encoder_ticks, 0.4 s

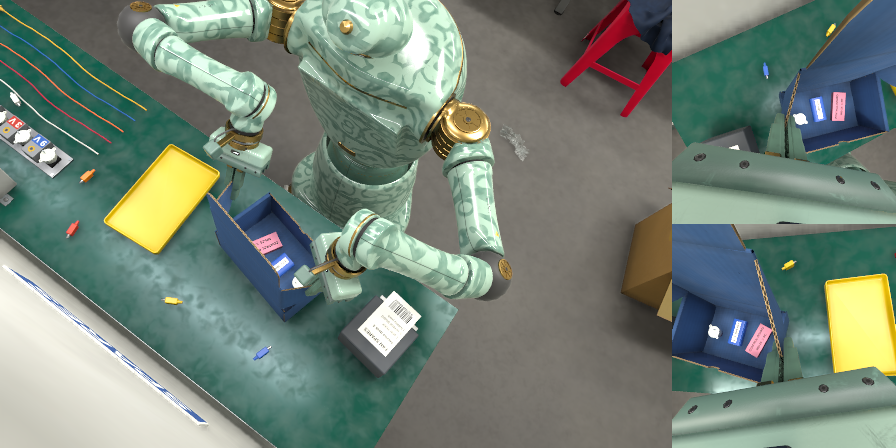R joints 126 28 -82 119 -135 110 42, 529 -50 158, 49 12 -86, 25 -97 1, 3. L joints 108 44 -55 103 -138 128 -25, 592 203 189, 32 -22 -92, -59 -81 -1, 2. Torso joints 135. Base. Camera 808 322 1078, -36 -17 -92, -60 79 9
3485,2364,1115,3405,513,3298,2523,3,3278,2551,1423,3217,473,3503,1758,2,135,0,0,2048

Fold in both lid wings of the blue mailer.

3523,2253,1076,3334,470,3408,2685,5,3326,2529,1357,3263,425,3522,2003,3,136,0,0,2048
